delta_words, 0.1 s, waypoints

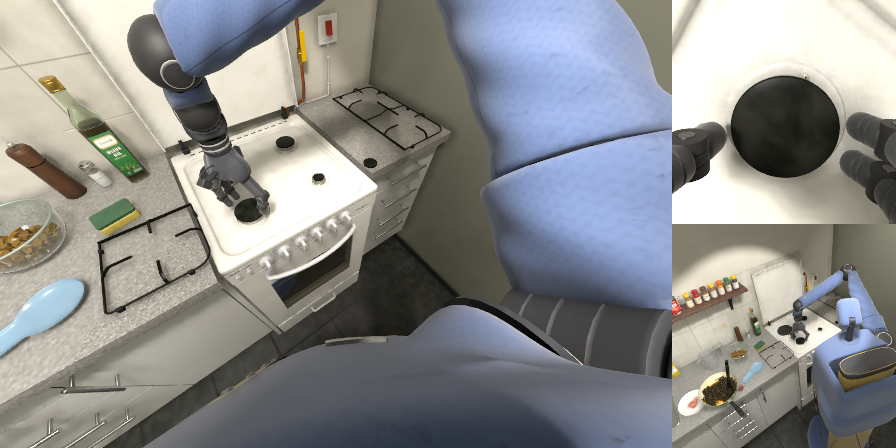R -250 480 410, 3 100 -1, -92 3 39, 87, tips 0 -55 177, 15 54 178, -15 54 178. Base. Camera 513, 0 82 58, 100 0 0

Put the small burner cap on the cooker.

R up 10 tipaway 1 close 18t500512500i500487500m500488500 B500500500
